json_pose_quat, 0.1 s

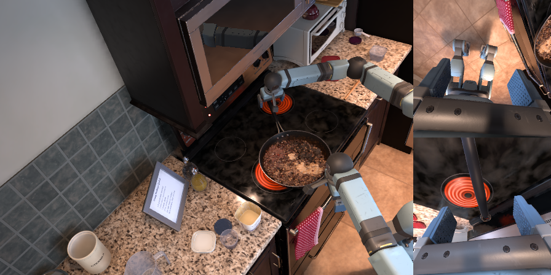R 609 -670 160, 5 -30 -95, 99 15 0, 94. L 511 -13 308, 0 0 -100, 0 -100 0, 94. Camera 792 646 1450, 8 -66 -74, -98 8 -18
{"right": {"position": [0.609, -0.670, 0.160], "rotation": [0.116, 0.643, 0.751, -0.099], "gripper": 0.094}, "left": {"position": [0.511, -0.013, 0.308], "rotation": [0.000, -1.000, 0.000, 0.000], "gripper": 0.094}}

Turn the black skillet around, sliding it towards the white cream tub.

{"right": {"position": [0.610, -0.673, 0.149], "rotation": [0.116, 0.642, 0.751, -0.099], "gripper": 0.054}}
